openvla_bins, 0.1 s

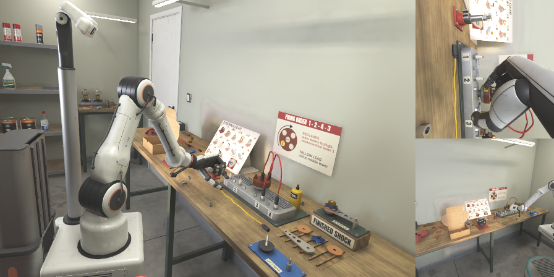R 77 217 1360, 72 69 2, 39 -42 82, 45, tips 21 21 176, 21 112 176, 9 62 105, -14 57 94, -30 56 84. Base. Camera 681, 8 -96 -27

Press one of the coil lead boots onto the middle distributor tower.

117 125 137 130 136 137 85 128 128 128 128 128 128 128 128 128 128 128 128 128 128 128 128 128 128
